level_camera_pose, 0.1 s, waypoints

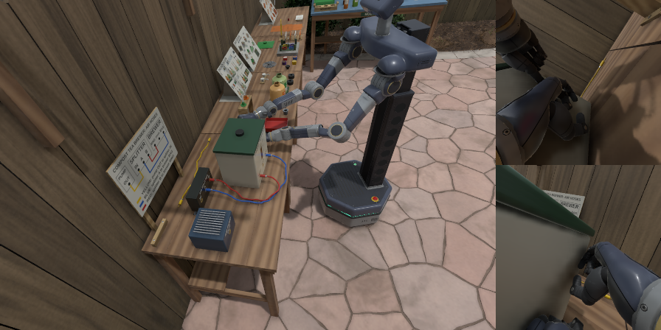R -181 903 1169, -56 67 -48, -75 -66 -5, 6, tips 17 32 106, 18 63 108, 6 44 74, -10 40 66, -21 39 60. L -126 1025 1173, -68 71 -20, 72 59 -36, 14, tips 17 -26 107, 17 -68 107, 7 -43 74, -7 -41 68, -25 -38 60. Base. Camera 1868, -10 71 70, 99 14 0
R455726542444567452425434495006t500500500i500500500m500500500r500500500l500500500 L468756543432571480572559464014t500500500i500500500m500500500r500500500l500500500 B500500500

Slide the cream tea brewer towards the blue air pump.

R455726540444568452425434495008i500501503l500500499 L468757542432571481572559464015t500501500i499500500m499500500r504501497l492498505 B500502500
